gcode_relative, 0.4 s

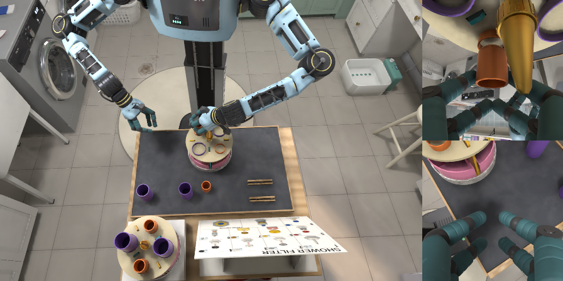R 403 -138 167, 19 49 -85, 93 -36 0, 14, tips 19 -15 131, 19 15 131, -19 15 131, -19 -15 131. L 369 45 194, -23 -64 -73, 94 -33 -1, 29, tips 18 22 131, 19 -24 131, -19 -6 126, -19 6 126. Base. Camera 886 197 1034, -47 -8 -88, -15 99 -1

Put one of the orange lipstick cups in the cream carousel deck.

T1 G91 G1 X0.0 Y0.0 Z0.0 A0.0 B0.0 C0.0 S13.8
T2 G91 G1 X0.0 Y-1.5 Z-9.9 A-0.5 B-0.1 C0.0 S14.8
